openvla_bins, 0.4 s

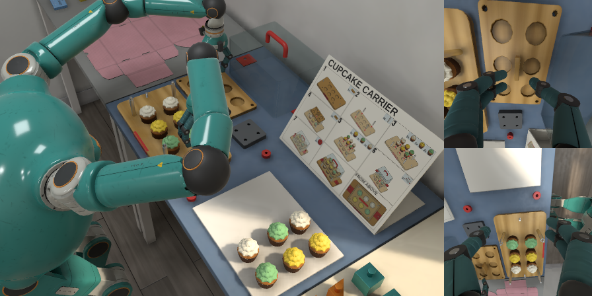R -43 -41 1202, 1 68 73, -88 35 -32, 93, tips 0 -56 146, 12 55 147, -12 55 146. L -22 -256 1534, 1 68 73, 85 -38 35, 37, tips 0 28 146, 12 -26 147, -12 -26 147. Base. Camera 1044, -1 -69 -73

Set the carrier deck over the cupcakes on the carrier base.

132 129 123 128 125 124 190 128 128 128 128 128 128 128 128 128 128 128 128 128 128 128 74 128 128 128 128 128 128 128 128 128 128 128 128
